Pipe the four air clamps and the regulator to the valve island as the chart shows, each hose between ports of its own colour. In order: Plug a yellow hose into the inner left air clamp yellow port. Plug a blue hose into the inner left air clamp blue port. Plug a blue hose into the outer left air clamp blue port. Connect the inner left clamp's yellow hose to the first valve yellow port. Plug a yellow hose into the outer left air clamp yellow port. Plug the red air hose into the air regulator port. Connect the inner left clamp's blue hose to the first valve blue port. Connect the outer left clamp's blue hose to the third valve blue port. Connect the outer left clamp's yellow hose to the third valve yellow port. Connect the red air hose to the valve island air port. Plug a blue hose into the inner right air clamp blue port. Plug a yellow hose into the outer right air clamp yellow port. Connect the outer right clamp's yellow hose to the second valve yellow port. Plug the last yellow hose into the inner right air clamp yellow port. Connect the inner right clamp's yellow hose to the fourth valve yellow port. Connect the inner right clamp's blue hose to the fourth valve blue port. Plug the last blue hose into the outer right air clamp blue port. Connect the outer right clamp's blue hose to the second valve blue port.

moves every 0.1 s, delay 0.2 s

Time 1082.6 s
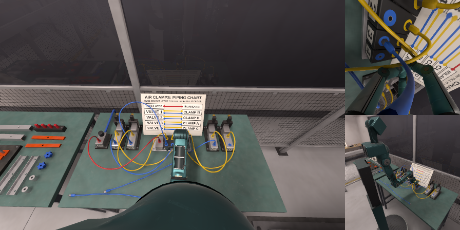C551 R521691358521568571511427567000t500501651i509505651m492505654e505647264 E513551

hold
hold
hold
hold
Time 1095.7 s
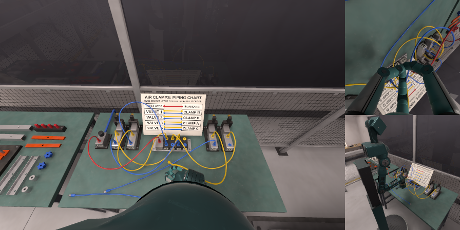C551 R497686302448567552454426550000t500501651i509505651m492505654e495647221 E513551

R490518497494500505500
R490518496494500505500
R491518495493501505500
R491517495492502506500
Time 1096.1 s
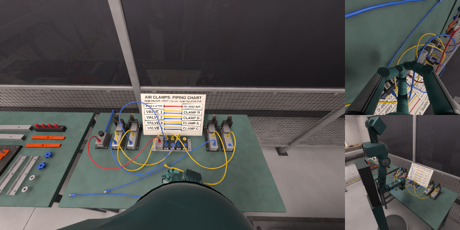C551 R492695300442568545460428556000t500501651i509505651m492505654e496648222 E513551

R491515496492503506500
R492512497492506506500
R494509497491508506500
R495506496491510506500
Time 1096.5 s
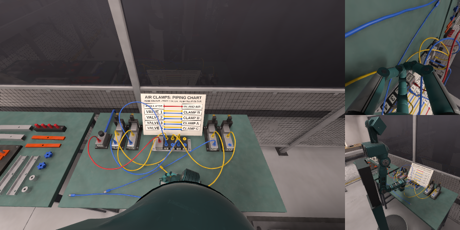C551 R488702298438567541469432566000t500501651i509505651m492505654e498648224 E513551

R495505496491511506500t500523479i469482471m539478462
R495505496491510506500t500518485i475486479m533481471
R495505497492509506500t500513489i481489486m526485479
R496503498494507505500t500507494i490494492m518490487
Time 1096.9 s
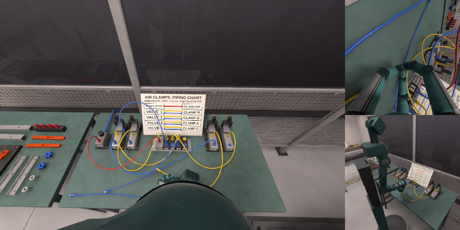C551 R486704297438567541484438577000t500500651i508505651m492504654e498649225 E513551

R498502499496505503500t500501498i498499498m509495494
Rt500498499i502501500m505497497
Rm505497497
Rm505497497
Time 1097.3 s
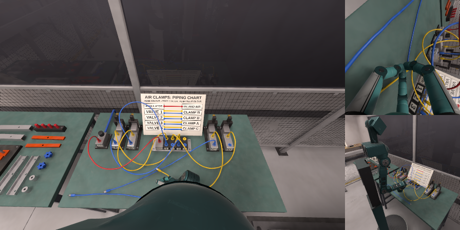C551 R485706296438567542496444583000t500497650i510506651m492505654e498649225 E513551

hold
Rt500496501i502501502m501500500
hold
Ri500500502
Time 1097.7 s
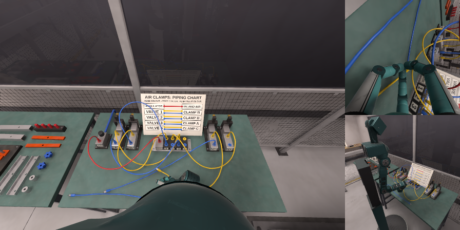C551 R485706296438567542496444583002t500495650i511506651m492505654e498649225 E513551

Rt500497501i498499501
Rt500499501i496498500
Ri495497499m502499499
Rt500496500i495497499m502499499
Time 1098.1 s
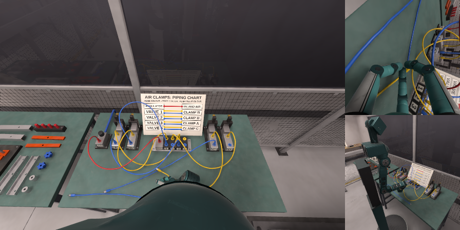C551 R485706296438567542495444583005t500491651i511506653m492505654e498649225 E513551

Rt500496500i495497499m502499499
R499500501499502501500t500494500i506503500m493504499
R498500504498505503500t500490501i511506500m488507500
R496500508496510505500m488507500
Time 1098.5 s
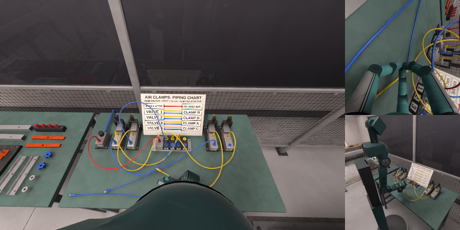C551 R485706296438566542497444583005t500487652i508504653m492505653e498649225 E513551

R495501513493515508500m492504500
R493500517490520511500
R492499519487523513500
R491499518485524515500
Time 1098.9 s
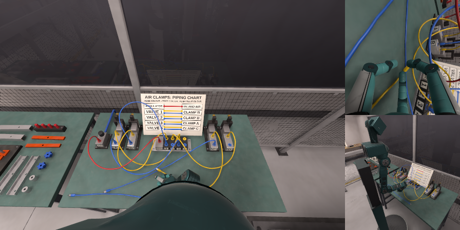C551 R483706302440564549521454586026t500478652i518510653m481511653e499649228 E513551

R492498514483524516500t500501500m501500500
R494497509482524516500
R497497505481523516500
R499497502480521516500
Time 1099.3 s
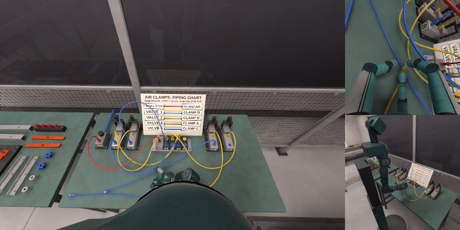C551 R479705308445564554563489577026t500479652i518510653m481511653e500650231 E513551

R501498500480520516500
R503498498479520517500
R505499497479520517500
R507499498479519517500
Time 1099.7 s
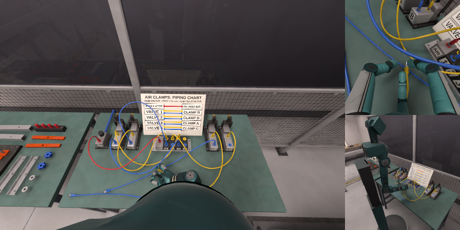C551 R480704308445567550581528552026t500479652i518510653m482511653e499650232 E513551

R508500498478518517500
R509500499478517518500
R509500500478517518500
R508501502478516517500
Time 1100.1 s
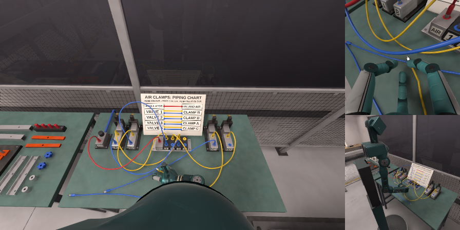C551 R483704307440567544578561515026t500479652i518510653m482511653e499650234 E513551

R507502504479515517500
R505505503482513515500
R503508503485510512500
R502509502490507508500
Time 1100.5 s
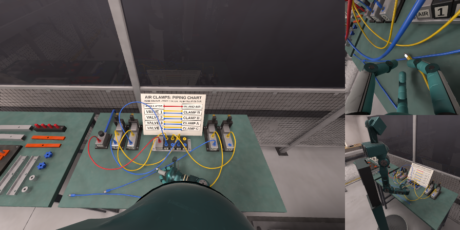C551 R486705308432563538561577480026t500479652i518510653m482511653e500650237 E513551

R501509501495504504500
R501507500
R500503500499500500500
R500501500
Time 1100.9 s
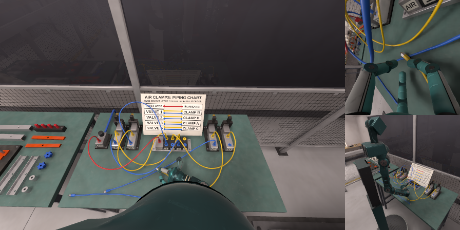C551 R486708309430562537555579472026t500479652i518510653m482511653e502650239 E513551

hold
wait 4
R501501504
R502502507501499500500
R503505508501498500500
